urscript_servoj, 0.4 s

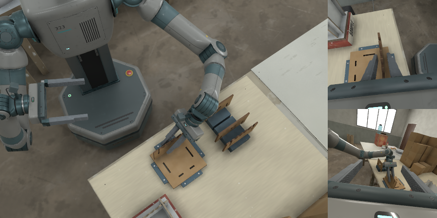R joints 37 21 5 144 -87 85 -1, 430 -72 341, 23 96 -15, 97 -22 8, 128. L joints 45 39 -35 104 -96 83 -34, 623 153 69, 13 -65 -75, -98 -20 0, 30. Torso joints 599. Base. Camera 952 -2 1298, -36 16 -92, 40 92 0
servoj([0.6436, 0.3614, 0.0832, 2.5191, -1.5207, 1.4840, -0.0253]) # right
rq_move(0) # right
servoj([0.7858, 0.6891, -0.6060, 1.8121, -1.6789, 1.4406, -0.5994]) # left
rq_move(196) # left
set_torso([0.599])
set_base([0.000, 0.000, 0.0000])

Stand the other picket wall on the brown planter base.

servoj([0.6431, 0.3617, 0.0837, 2.5201, -1.5205, 1.4839, -0.0254]) # right
servoj([0.8008, 0.6962, -0.5994, 1.8193, -1.6649, 1.4536, -0.5885]) # left
set_base([0.000, 0.000, 0.0002])
